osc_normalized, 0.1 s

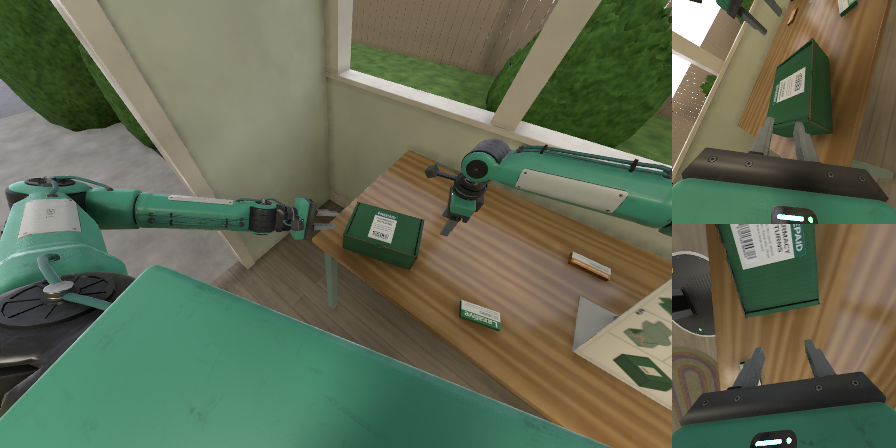R 597 -129 189, 0 0 -100, 100 -2 0, 60. L 522 184 152, 56 -73 -39, -57 0 -82, 30. Base. Camera 126 27 686, 57 21 -79, 35 -94 0

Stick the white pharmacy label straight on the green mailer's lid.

done
